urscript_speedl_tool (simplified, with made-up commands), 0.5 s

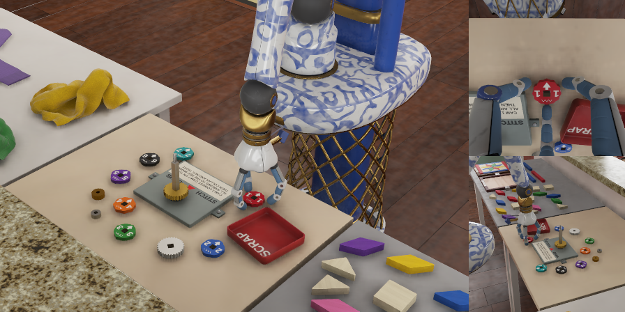R 59 965 1256, 0 100 -1, 32 -1 -95, 58, tips 0 -37 146, 32 18 146, -32 18 146. Base. Camera 980, 1 56 83, 100 -2 0

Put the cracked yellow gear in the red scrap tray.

speedl(in_tool([-0.052, -0.015, -0.125, 0.00, 0.00, 0.00]), a=5)
rq_move(139)
set_thumb([0.000, -0.004, 0.000])
set_index([0.001, 0.000, 0.001])
set_middle([-0.003, 0.001, -0.001])
set_base([0.000, 0.000, 0.000])
